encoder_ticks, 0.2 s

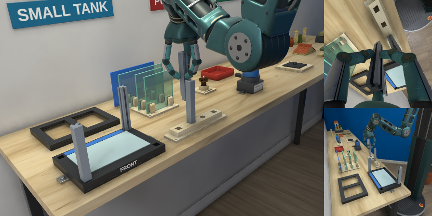R joints 14 9 112 -31 -94 -137, 427 -146 1005, 0 0 -100, -39 92 0, 16, tips 0 -18 151, 12 7 149, -14 8 150. Torso joints 828. Base. Camera -63 489 1238, 62 -68 -38, -75 -66 -6
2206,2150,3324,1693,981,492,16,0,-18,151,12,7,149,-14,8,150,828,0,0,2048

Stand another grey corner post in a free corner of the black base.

2139,2228,3237,1665,957,546,1,0,-9,147,4,1,145,-3,1,144,828,0,0,2048
